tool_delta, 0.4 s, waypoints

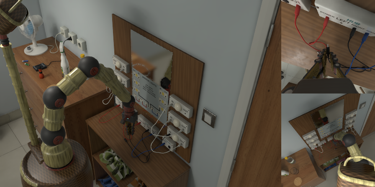R -69 1428 1458, 3 100 5, 87 0 -48, 10. Base. Camera 1513, 0 60 80, 100 0 0

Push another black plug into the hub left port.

R539519502498502543490 B500500500
